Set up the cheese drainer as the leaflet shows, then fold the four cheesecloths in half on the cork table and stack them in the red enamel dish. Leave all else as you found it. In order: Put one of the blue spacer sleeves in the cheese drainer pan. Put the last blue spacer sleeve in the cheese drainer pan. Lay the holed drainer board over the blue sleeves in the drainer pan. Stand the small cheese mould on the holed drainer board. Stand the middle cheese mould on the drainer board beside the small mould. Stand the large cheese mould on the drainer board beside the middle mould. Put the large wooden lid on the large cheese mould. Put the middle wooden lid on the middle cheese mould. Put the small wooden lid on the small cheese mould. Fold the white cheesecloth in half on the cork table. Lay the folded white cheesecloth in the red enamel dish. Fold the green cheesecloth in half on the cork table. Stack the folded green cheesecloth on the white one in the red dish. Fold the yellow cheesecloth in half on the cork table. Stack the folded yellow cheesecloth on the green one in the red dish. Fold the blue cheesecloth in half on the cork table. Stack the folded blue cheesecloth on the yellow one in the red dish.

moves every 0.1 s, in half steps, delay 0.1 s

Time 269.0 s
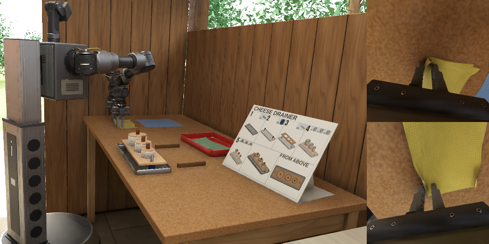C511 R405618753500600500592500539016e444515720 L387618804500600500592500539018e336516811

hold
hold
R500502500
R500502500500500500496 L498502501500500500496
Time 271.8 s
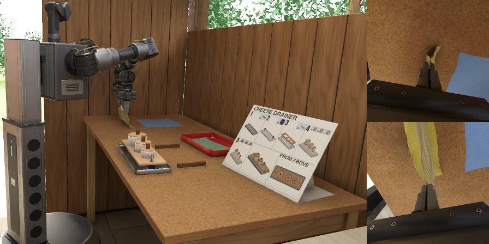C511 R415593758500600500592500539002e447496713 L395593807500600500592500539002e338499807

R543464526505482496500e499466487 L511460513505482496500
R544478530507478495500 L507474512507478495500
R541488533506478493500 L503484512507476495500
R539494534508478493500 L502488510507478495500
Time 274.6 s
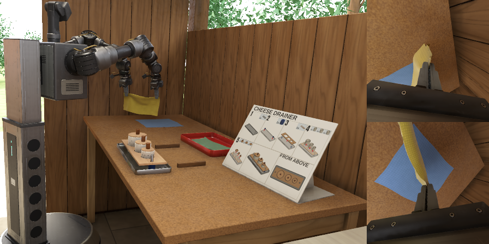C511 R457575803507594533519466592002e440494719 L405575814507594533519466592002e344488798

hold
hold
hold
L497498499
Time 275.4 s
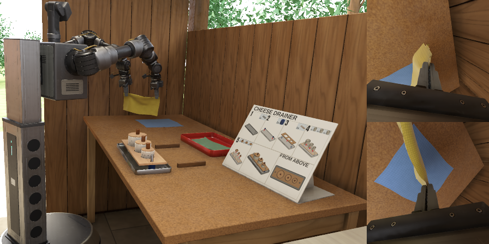C511 R457575803507594534518466592002e440494719 L405575814507594533519466592002e344487799

B501500490
B501500479
R503500497 L504500499 B502500468
R504500494 L505498496 B503500459
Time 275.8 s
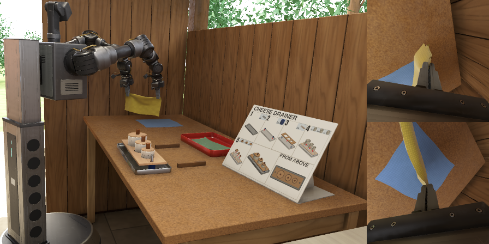C511 R460575800508594533521466592002e441494716 L409575812508594533521466592002e348487798

B503500450
R503500497 L503500497 B503500443
B504500436
B504500430
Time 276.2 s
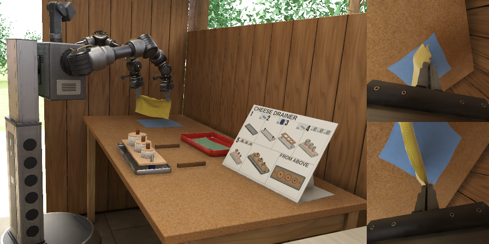C511 R479575778513594532534466587002e447494698 L429575798513594531535466587002e367488794

B505500425
R501500497 L501498497 B505500423
B505500422
B505500422
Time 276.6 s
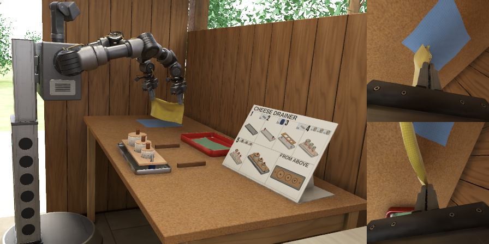C511 R500575742520594528553466578002e451494671 L456575772519594528553466578002e394488782

B505500424
B504500428
B504500433
B504500437
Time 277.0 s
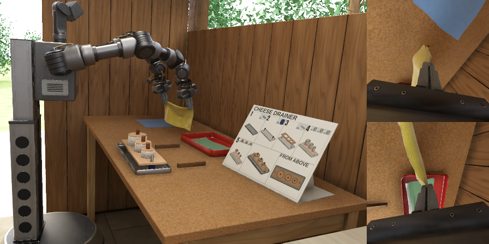C511 R511575706525594524568466565002e448494643 L475575744525594523568466565002e419488764

B504500445
R499500503 L499500503 B503500454
B502500464
B502500473
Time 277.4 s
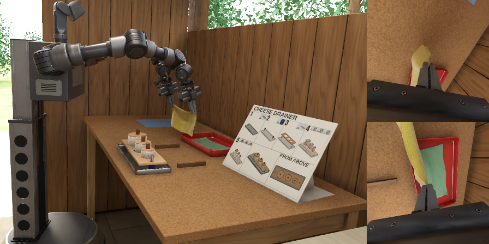C511 R515575669529594518579466550002e442494624 L487575715529594518580466550002e434488748

B501500484
R500498504 L500500504 B502500494
B508500500
B520500502
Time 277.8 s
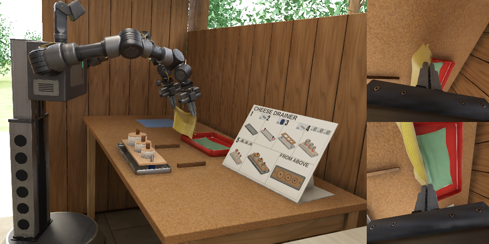C511 R514575659530594517582466546002e440494618 L489575706530594517582466546002e438488742

R505504502 B532500503
B543500502
B551500502
B556500503
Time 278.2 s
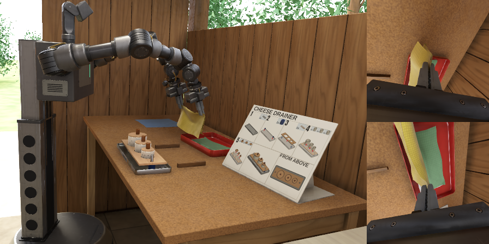C511 R527575662530594517581465547002e453494619 L501575708530594517582466546002e451488744

B558500504
B556500504
B550500504
B541500503
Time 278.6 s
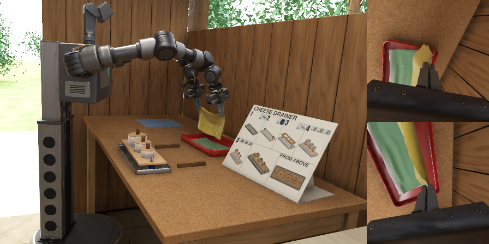C511 R553575664530594517581466547002e479494620 L526575710529594517581466547002e475488745

B530500502
B518500501
hold
hold
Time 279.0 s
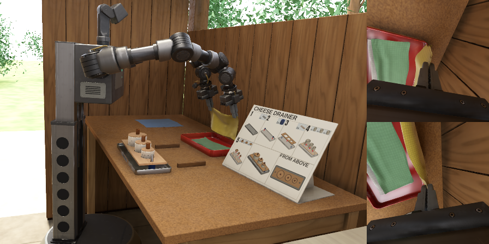C511 R568576665529594517581466548002e493494621 L541576711529594517581466548002e488488746

hold
hold
hold
hold
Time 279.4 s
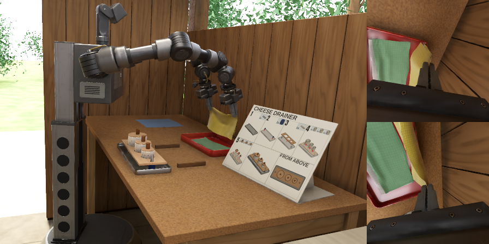C511 R567575665530594517581466548002e493494621 L540575711530594517581466548002e488488746

hold
hold
hold
hold
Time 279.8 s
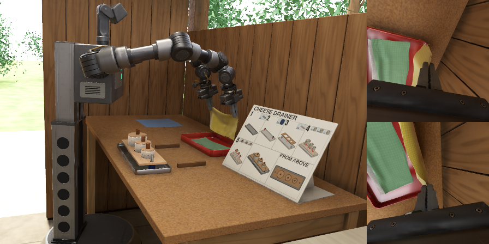C511 R567575665530594517581466548002e493494621 L540575711529594517581466548002e488488746

hold
hold
hold
hold
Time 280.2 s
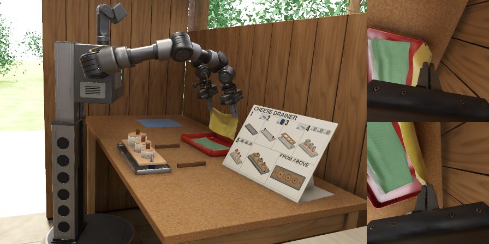C511 R567575665530594517581466548002e493494621 L540575711529594517581466548002e488488746

hold
hold
hold
hold
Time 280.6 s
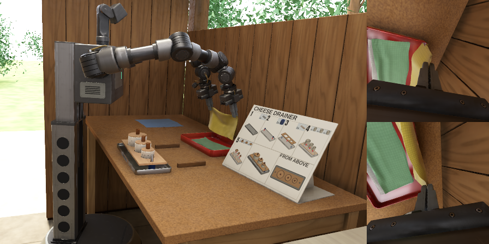C511 R567575665530594517581466548002e493494621 L540575711529594517581466548002e488488746

hold
hold
hold
hold
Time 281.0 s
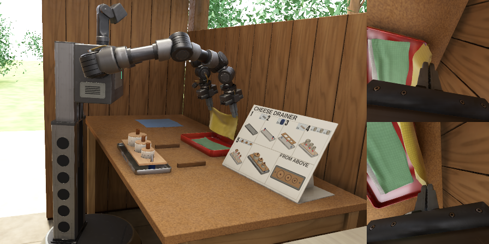C511 R567575665530594517581466548002e493494621 L540575711529594517581466548002e488488746

hold
hold
hold
hold
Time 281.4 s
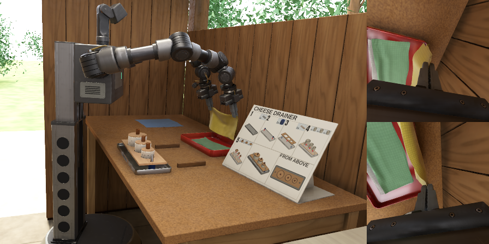C511 R567575665530594517581466548002e493494621 L540575711529594517581466548002e488488746

hold
hold
hold
hold
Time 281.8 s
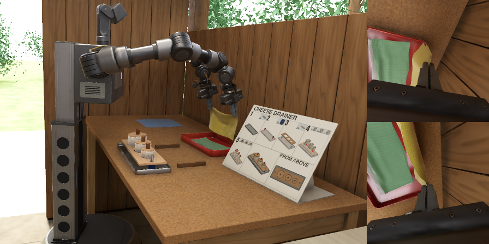C511 R567575665530594517581466548002e493494621 L540575711529594517581466548002e488488746

R499506496 L499506496
R497512493 L500512494
R497520488 L498518490
R498524484500502500500 L499524486
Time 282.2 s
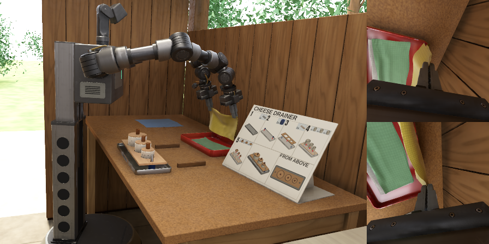C511 R567576665530594517581466548002e493495621 L540576711529594517581466548002e489488745

R497528482 L497530482500502500500
R495532481 L497532482
R492534480 L493532481
R488532479499502503500 L486534482
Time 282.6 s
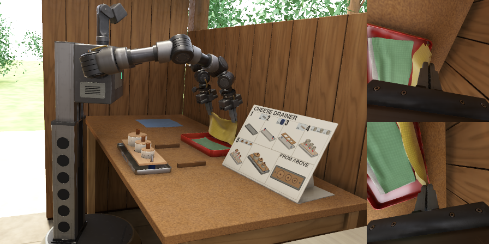C511 R566582661530594517581466547002e494497617 L540582707529594517581466547002e490492742

R480530482 L480530482499502503500
R476528483498500505500 L476528483498502505500
R473526485497500508500 L473526485496500506500
R470524484497500508500 L472524483497500508500
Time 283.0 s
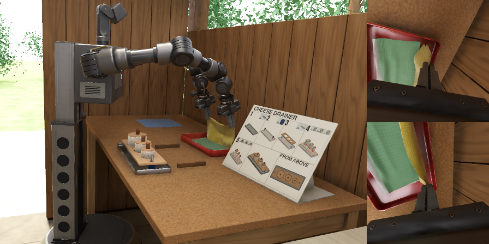C511 R563588657528595516582468547002e494499613 L536588704528595516582468547002e491497740

R470524484496500506500 L470524484497500508500
R470524484496500506500 L469524482497500508500
R470526484497500508500 L470524484496500506500
R472524483497500508500 L473526485496500506500e502512499
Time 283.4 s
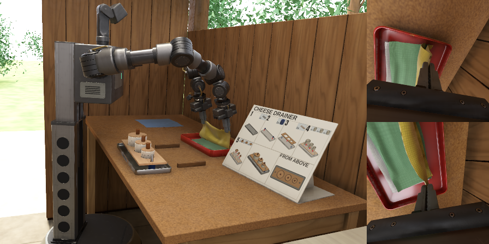C511 R557594654524596513583473548002e495500610 L530594700523596514584473548002e492500740

R472526483496500506500e502514484 L473528485494500507500e502514495
R472526483496500506500e503524481 L472528483495500509500
R472528483497500508500 L472526483497500508500
R474528484497500508500 L473526485497500508500
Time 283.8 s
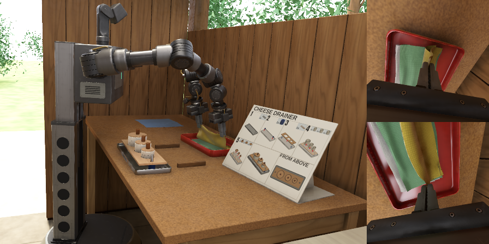C511 R551599651519598511584478549002e495503607 L525599697519598511585479549002e492503739

R473528487495500509500 L473528485497500508500
R473528487495500509500 L473528487494500507500
R473528487497500508500 L473530485494500507500
R474528484496500506500 L475528486495500509500
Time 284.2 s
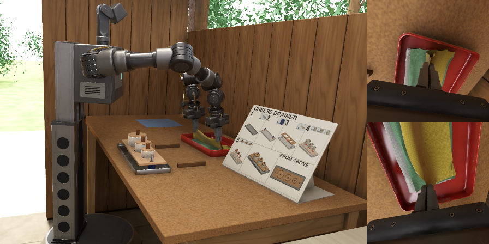C511 R545605648514599508585484549002e495506606 L519605694514599508586484549002e493507739

R477526485496500506500 L477524485497500508500
R480520488496500506500 L480520488498500505500
R486514492498500505500 L486516492497500503500
R490510495497500503500 L490512495497500503500
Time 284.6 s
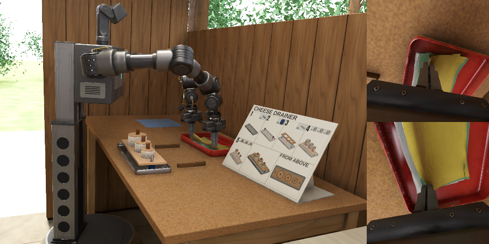C511 R541610645510599506586489550002e495508605 L515609691509599506586489550002e493512738

R495506498
hold
hold
hold
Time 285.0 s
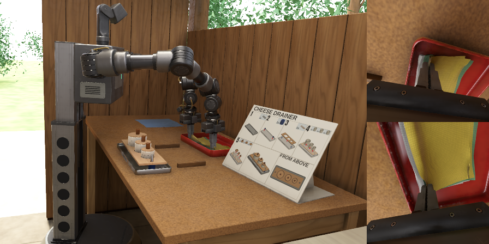C511 R540611644508600504586491550002e496509605 L513612690508600504586491550002e493513739

R497502499501500502512 L497502499500500500512
R496504500501500502516 L497504497500500500516
R495502498 L495504498
R494500496500500500514 L494500496
R494496496 L492496497
